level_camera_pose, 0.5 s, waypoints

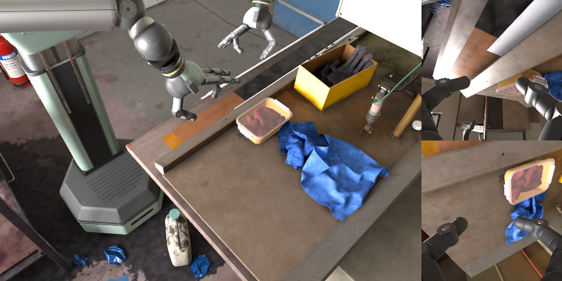R -18 614 598, 44 90 8, 74 -41 54, 58, tips 0 -40 139, 23 102 129, 0 35 135, -23 102 129. L 130 686 905, -18 83 -53, 94 -2 -35, 57, tips 0 41 139, 23 -102 129, 0 -34 134, -23 -102 129. Camera 789, 0 78 62, 100 0 0
R495653399544590508574459554058t500500500i500500500m500500500r500500500 L532671476482583447594498465057t500500500i500500500m500500500r500500500

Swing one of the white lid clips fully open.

R509661405557582509569446549054t500501498i500501500m500500499r500501500 L542669457478576439588543522054t500498497i500499500m500499500r500499500
